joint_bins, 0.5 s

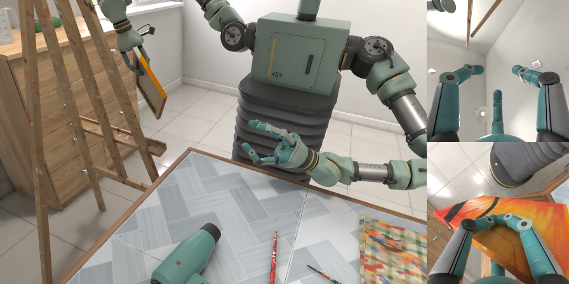R joints 15 130 -44 108 -67 89 113, 201 -518 202, -19 30 -94, 92 40 -6, 0, tips 0 -7 146, 6 1 145, -8 5 147. L joints 51 43 -89 120 62 41 -57, 426 -16 200, 36 -83 43, 53 -20 -83, 58, tips 0 37 146, 32 -18 146, -32 -19 146. Torso joints 271. Camera 1013 120 559, -77 -32 -55, -42 91 5

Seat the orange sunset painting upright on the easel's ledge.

115 140 133 162 75 88 160 44 128 128 128 128 128 128 128 128 128 128 128 128 128 129 128 128 105 128 128 128 128 128 128 128 128 128 127
